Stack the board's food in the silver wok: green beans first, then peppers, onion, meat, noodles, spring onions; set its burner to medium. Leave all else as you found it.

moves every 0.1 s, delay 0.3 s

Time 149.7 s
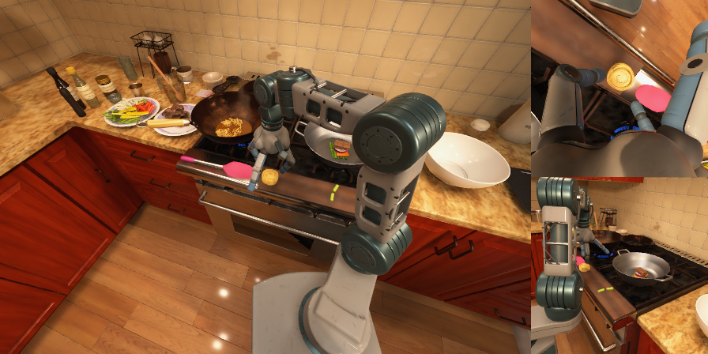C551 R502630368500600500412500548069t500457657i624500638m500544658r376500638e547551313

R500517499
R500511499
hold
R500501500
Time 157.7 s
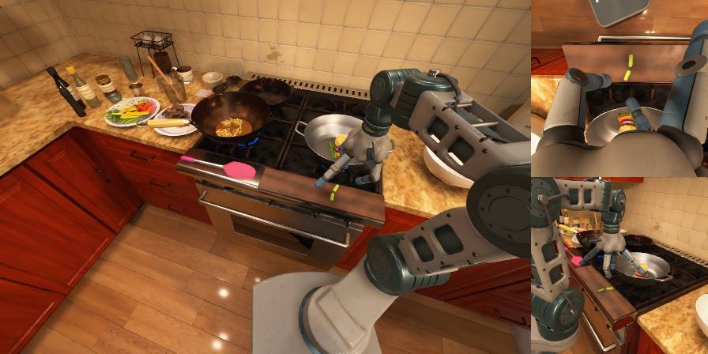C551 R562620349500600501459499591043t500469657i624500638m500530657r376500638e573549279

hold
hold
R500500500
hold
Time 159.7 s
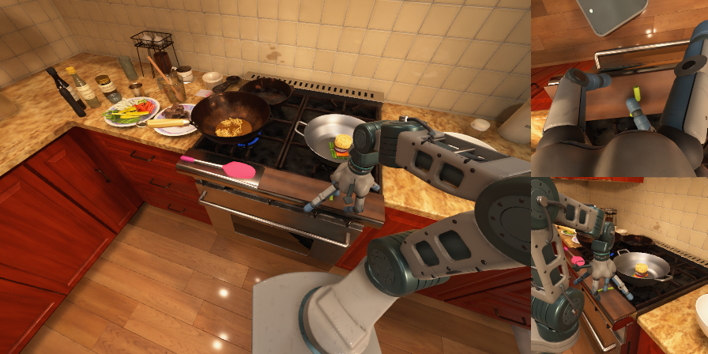C551 R559643342500600500468500595044t500468657i624500638m500531657r376500638e574549277

R500499500
hold
R500500500
R499491501500504500500
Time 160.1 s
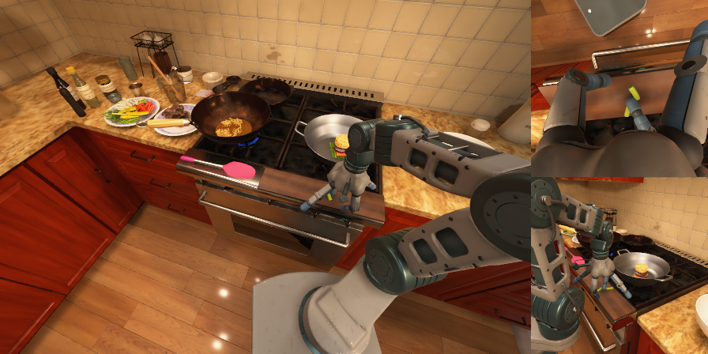C551 R557643343500600500468500595044t500468657i624500638m500531657r376500638e574549279

R496473504500511500500
R491466508500515500500
R486475513500515500500
R486488513499510500500
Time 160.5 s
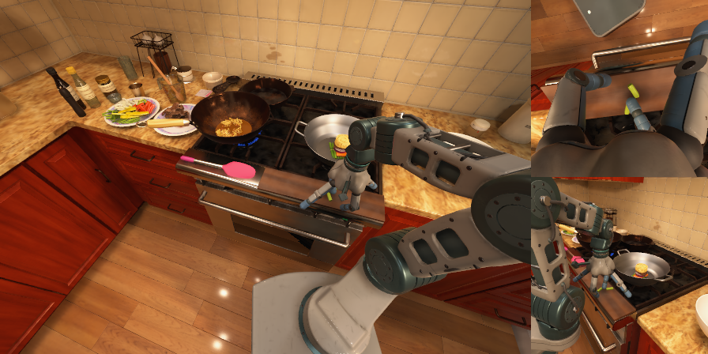C551 R556640343500600500472500596044t500468657i624500638m500531657r376500638e574549278

R492496508
R498498502500501501500
hold
hold
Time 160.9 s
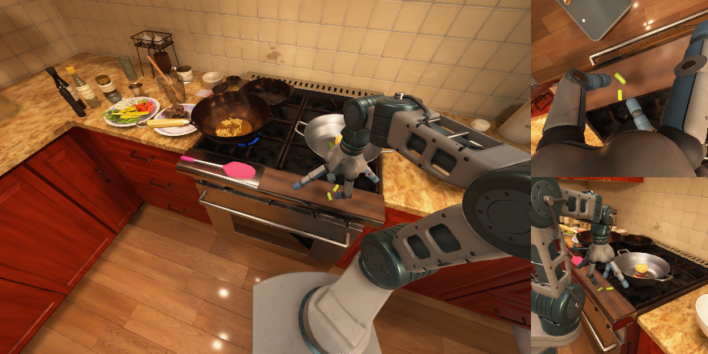C551 R552631348500600500489500599044t500468657i624500638m500531657r376500638e572549280

R500509500
R500517499
R500523499500501500500
R500524499
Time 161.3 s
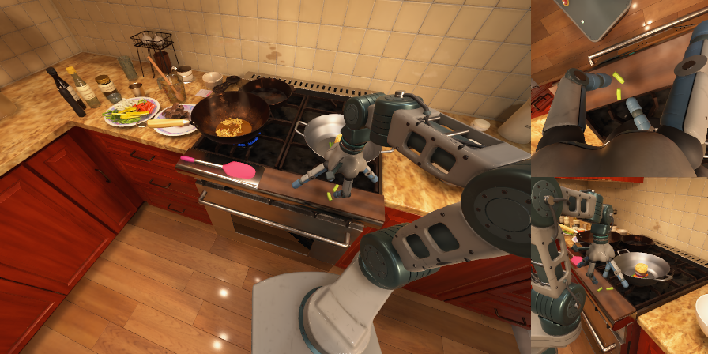C551 R552631348499600500490500599044t500468657i624500638m500531657r376500638e572549280

R500520499
R500514499
R500508500
hold
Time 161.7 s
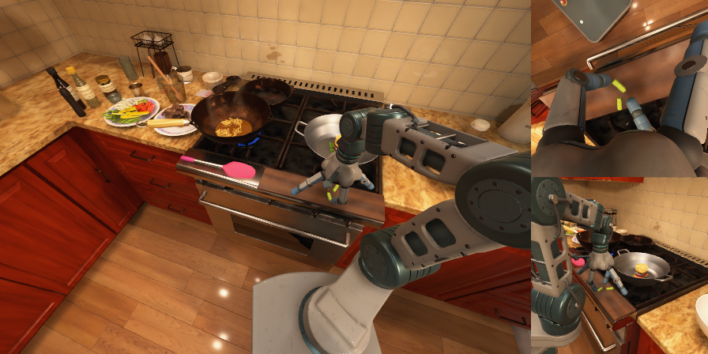C551 R552640348500600500491500600044t500468657i624500638m500531657r376500638e571549283

hold
Rt500505500m500497501
hold
Rt500505500m500496500
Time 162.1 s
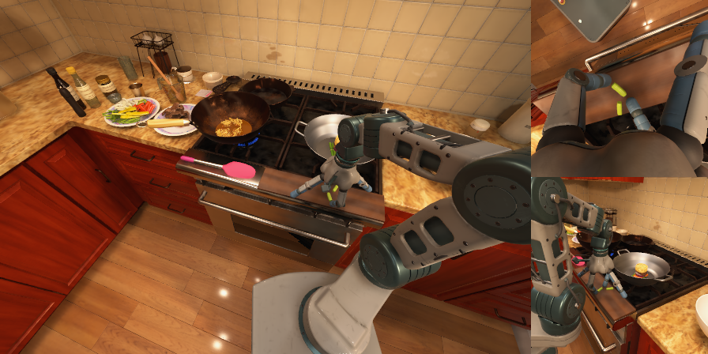C551 R552643348499600500491500600043t500468657i624500638m500530657r376500638e571549284

Rt500505500m500495500
Rt500505500m500495500
Rt500505500m500495500
Rt500505500m500495500
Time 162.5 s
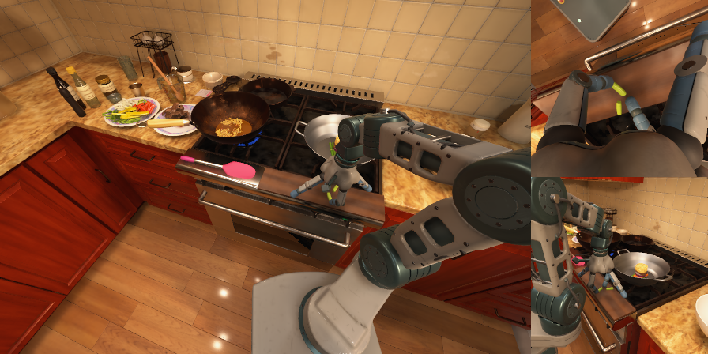C551 R551643348499600501491499600035t500474657i624500638m500528657r376500638e571549284

Rt500505500m500495500
Rt500501499i499500501m500497499r501500501
Ri498500502r503500503
Ri497500502
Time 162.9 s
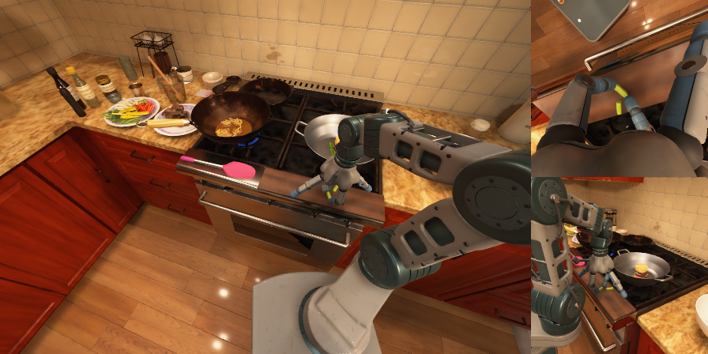C551 R551643348499600501491499600026t500479658i624500638m500525658r376500638e571549284

Ri497500502
Rt500502500i497500502m500497499
Ri496500503
hold
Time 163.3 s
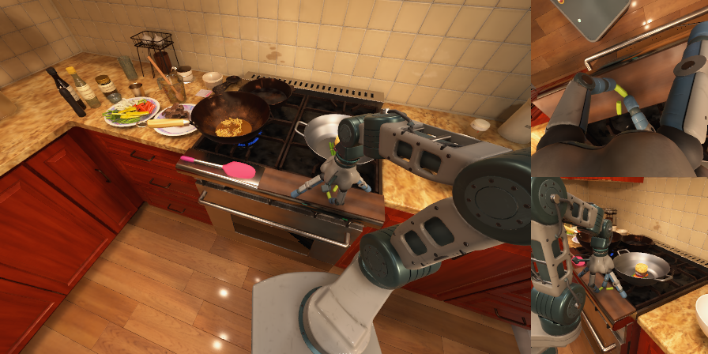C551 R551643348499600501491499600027t500479657i622500640m500524657r379500641e571549284

hold
R500497499
R500493499
R500489500
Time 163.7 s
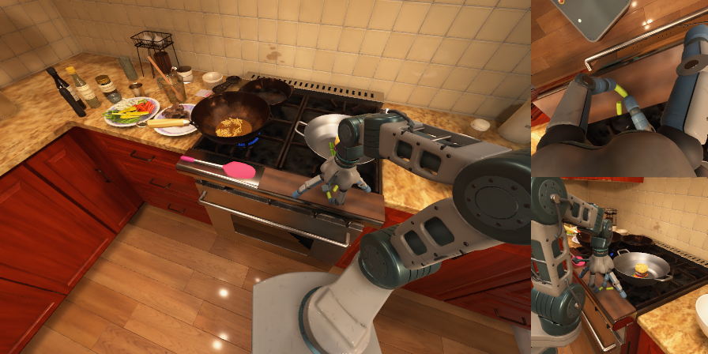C551 R551643348499600501491499600026t500479658i618500643m500524657r379500641e571549284

R500486500
R500483500
R500483500
R500489500
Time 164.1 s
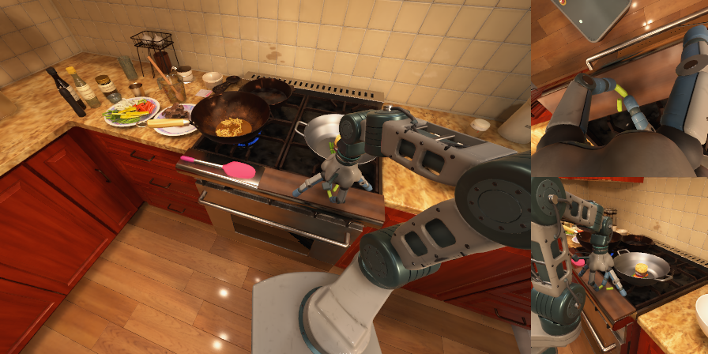C551 R552639347499600500491500600026t500479658i617500643m500524657r379500641e571549283

hold
hold
hold
R501488501
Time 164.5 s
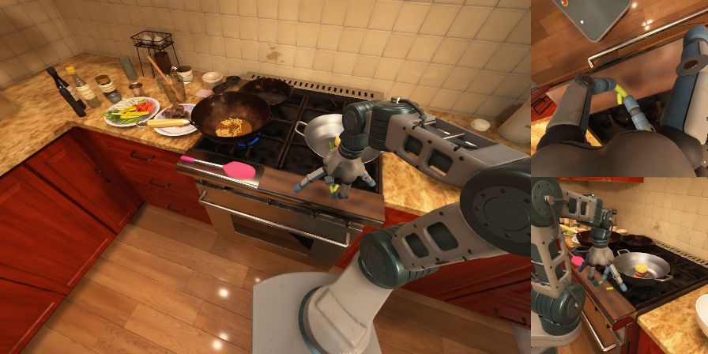C551 R552634347499600500491500600026t500479658i617500643m500524657r379500641e572549281

R502476504
R505467512
R509465522
R515472534
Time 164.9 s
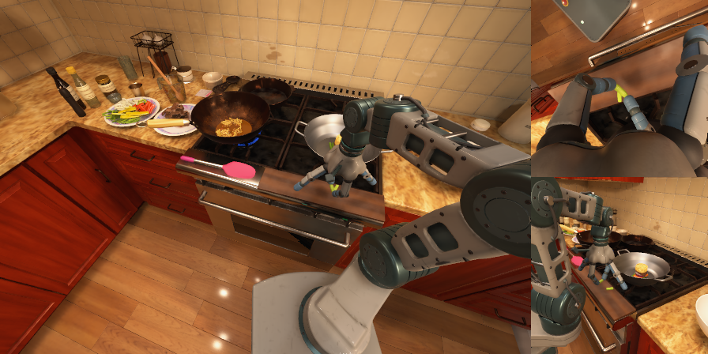C551 R552631348499600500491500600026t500479658i617500643m500524657r379500641e572549280

R519482542
R520492547
R521497549
R521500549
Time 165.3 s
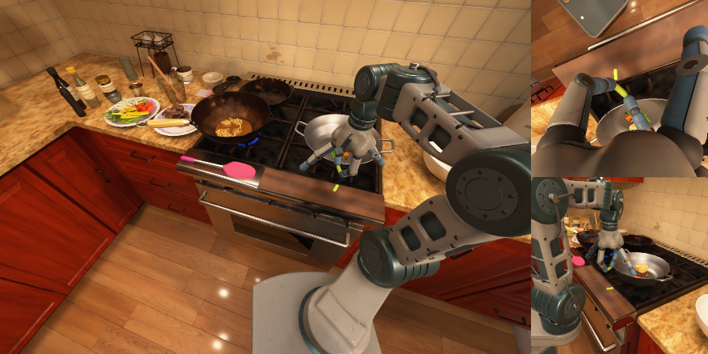C551 R555619356499600500491500600026t500479658i617500643m500524657r379500641e570549285

R521501549
R521501549
R520502548
R518506542501501499500
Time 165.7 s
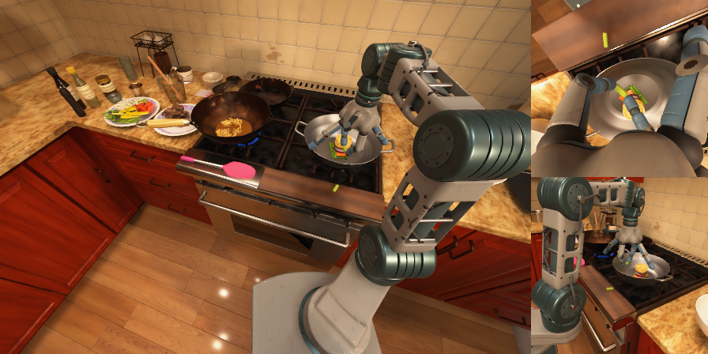C551 R565616378499600499491501600026t500479658i617500643m500524657r379500641e567550304

R514511532e504516530
R507515518
R503516507
R500511501
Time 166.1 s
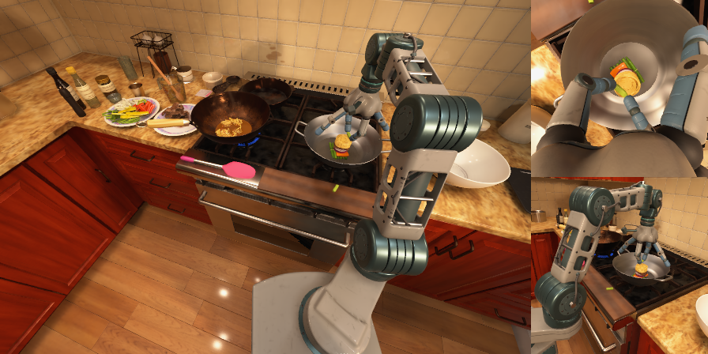C551 R573618396499600499491501600026t500479658i617500643m500524657r379500641e568555323

hold
hold
hold
hold
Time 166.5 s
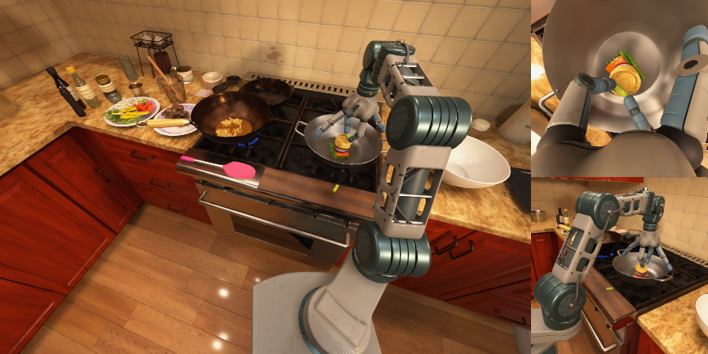C551 R574623399500600500491500600026t500479658i617500643m500524657r379500641e569558328

Rt500501499m500499499
Rt500499500m500499500
Rt500498500m500502500
Rt500496500m500504500
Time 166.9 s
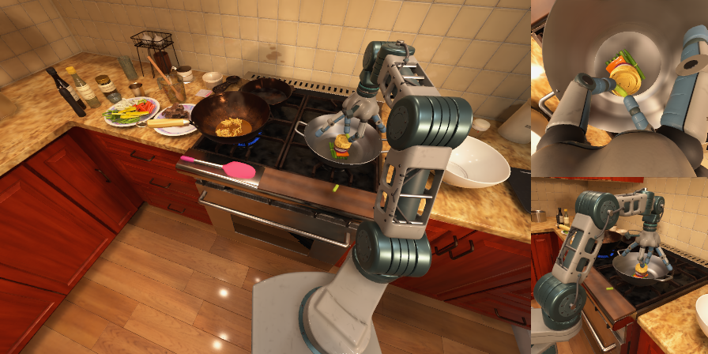C551 R574623399500600500491500600026t500479658i617500643m500524657r379500641e569558327

Rt500496500m500505500
Rt500495500i502500498m500502500r499500499
Rt500497500i504500497r498500498
Ri505500497m500499500r497500497
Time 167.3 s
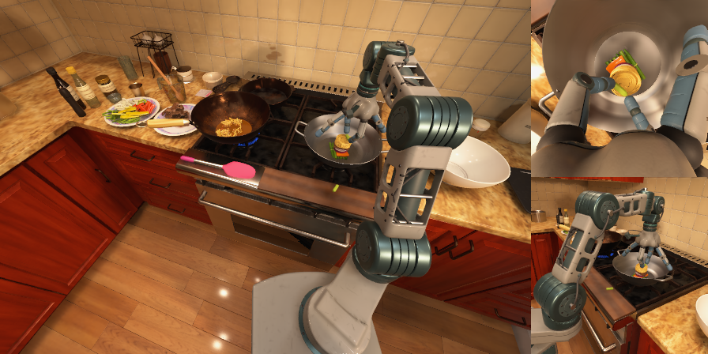C551 R574623399500600500491500600032t500476658i617500643m500527657r379500641e569558327

hold
Ri503500498
hold
hold
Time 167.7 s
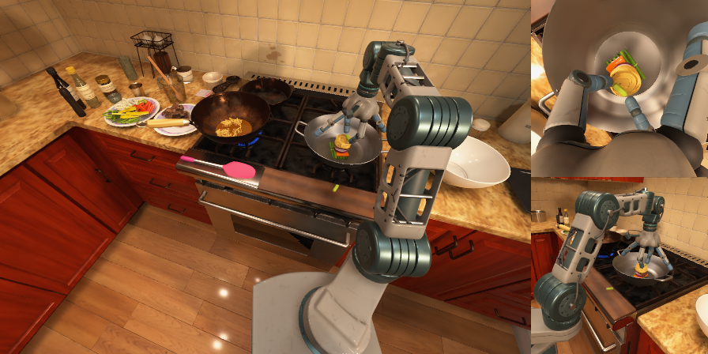C551 R574623399500600500491500600037t500472658i621500641m500528657r378500640e569558327

R497483493t500488500i501500499m500512500
R493468483500501500500t500477500m500524500
R486473467500506500500t500472500m500533500
R480489453500512500500t500464500m500537500
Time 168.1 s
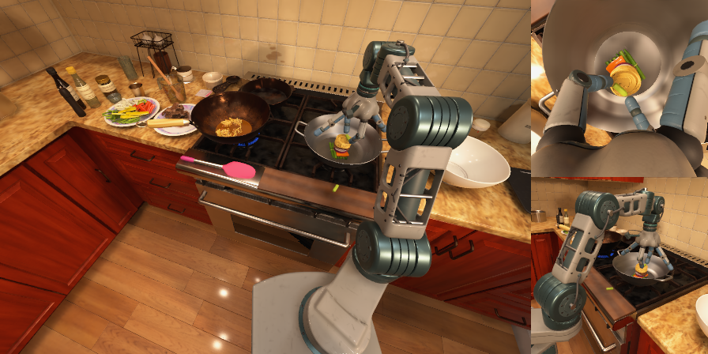C551 R574622399500600500491500600037t500472658i623500639m500528658r376500639e569558327

R477497446500516500500t500464499m500537499
R477499444499518500500t500475499m500526499
R477500444499520501500t500488499
R477500445499520501500t500496500
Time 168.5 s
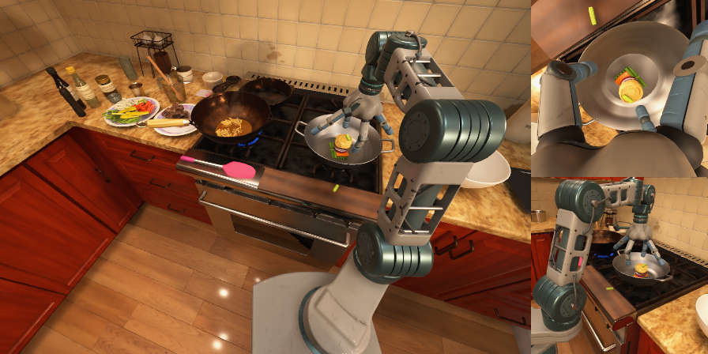C551 R568614384500600501503499600113t500434659i624500638m500565659r376500639e567552314

R477500444499520501500
R477504446498519501500e511504455
R481519457498518501500
R488534470499515501500
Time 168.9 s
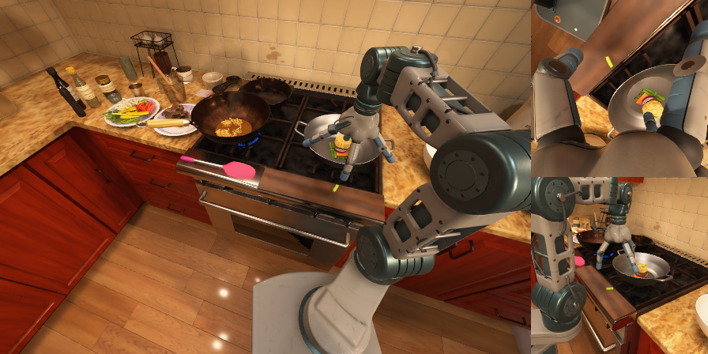C551 R558613361500600502531498595151t500415658i624500638m500585658r376500639e567548291

R493539485499510501500
R497533494499505501500
R500519499
hold
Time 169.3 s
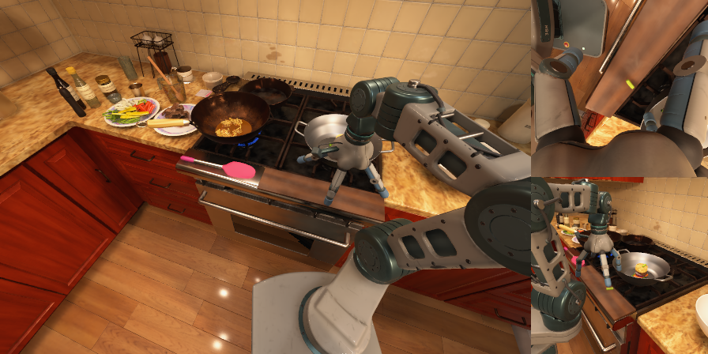C551 R552621346500600501551499586152t500414658i624500638m500585658r376500638e571551276

R500500500500500500500
hold
hold
R500508500
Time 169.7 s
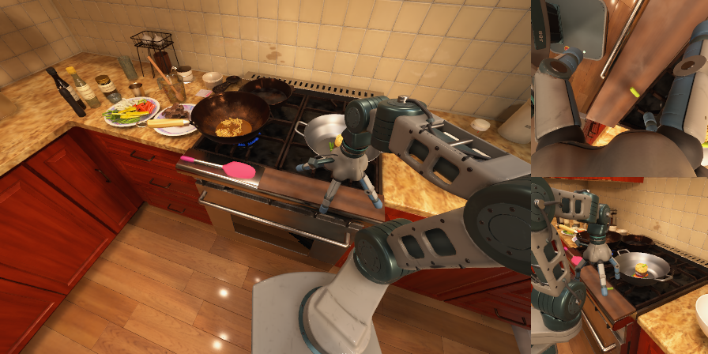C551 R551630345500600500555500584152t500415658i624500638m500585658r376500638e571550276

R500516500
R500522500
R501524500
R501521500
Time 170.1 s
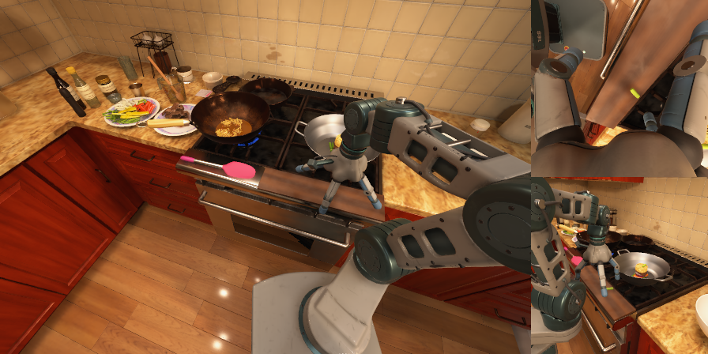C551 R551632345500600500555500584152t500415658i624500638m500585658r376500638e571550277

R500515500
R500508500
hold
hold
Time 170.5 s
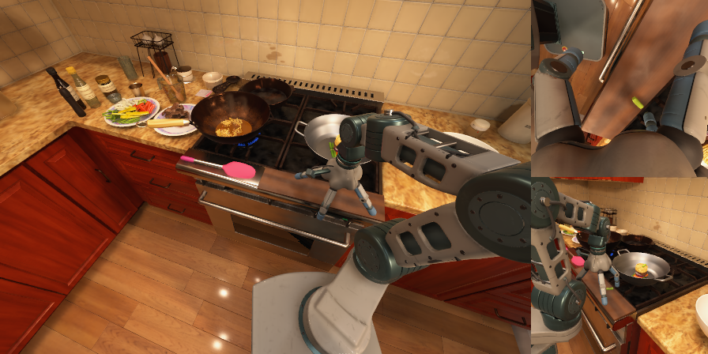C551 R551641345500600500555500584152t500415658i624500638m500585658r376500638e570550280

hold
R497500496
R494500491e506500495
R492500488e510500495
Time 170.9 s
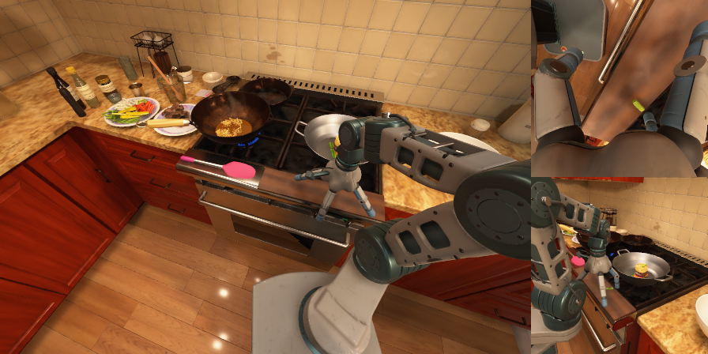C551 R551642345500600500555500584152t500415658i624500638m500585658r376500638e570550280

R492500487e510500495
R491500487e509501495
R491500487e509500495
R492500488e508500496
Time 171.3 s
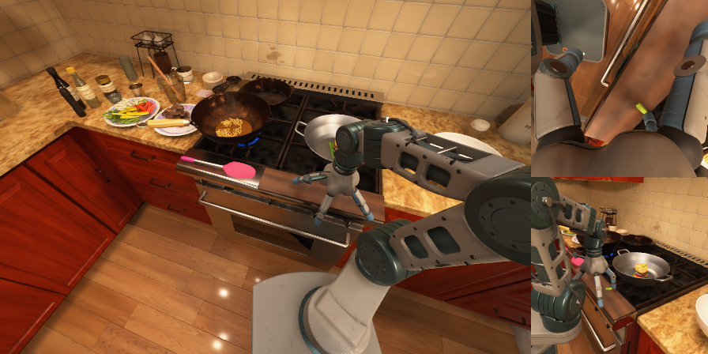C551 R549643341500600501555499584152t500415658i624500638m500585658r376500638e572550279

R494500489
R496500494
hold
hold
